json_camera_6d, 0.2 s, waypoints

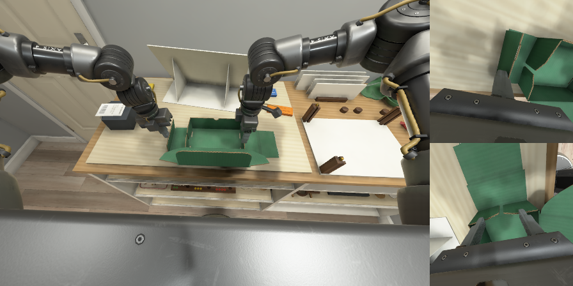R 116 -44 604, -1 54 84, -5 84 -54, 73. L -196 -36 612, 17 54 83, 99 -6 -16, 0. Base. Head 2 57. Camera 579, 0 -54 -84
{"right": {"position": [0.116, -0.044, 0.604], "rotation": [0.999, 0.045, -0.022, -0.049, 0.842, -0.537], "gripper": 0.073}, "left": {"position": [-0.196, -0.036, 0.612], "rotation": [0.035, -0.842, 0.539, 0.985, -0.062, -0.161], "gripper": 0.000}, "base": [0.000, 0.000, 0.000], "head": [0.036, 1.003]}

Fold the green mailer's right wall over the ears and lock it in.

{"right": {"position": [0.118, -0.037, 0.615], "rotation": [0.999, 0.043, -0.025, -0.050, 0.839, -0.542], "gripper": 0.075}, "left": {"position": [-0.194, -0.024, 0.633], "rotation": [0.036, -0.843, 0.537, 0.979, -0.080, -0.190], "gripper": 0.000}, "base": [0.000, 0.000, 0.000], "head": [0.036, 1.003]}
